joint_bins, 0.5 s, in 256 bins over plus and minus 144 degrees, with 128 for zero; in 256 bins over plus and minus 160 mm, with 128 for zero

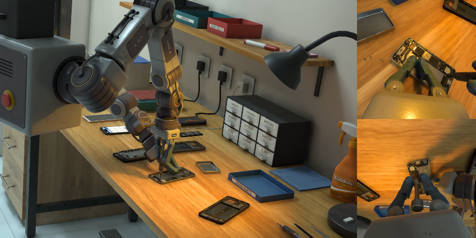R joints 138 -3 6 119 2 -20 -168, 350 -188 75, 0 0 -100, 10 99 0, 12. L joints 84 -9 54 65 5 -2 99, 421 -180 15, 20 -74 -64, -96 -27 0, 0. Torso joints 403. Base. Camera -850 -1219 688, 74 61 -30, 66 -75 11

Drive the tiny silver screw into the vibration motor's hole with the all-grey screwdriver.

127 130 129 128 130 129 142 0 128 128 128 128 128 128 128 0 128 128 128 128
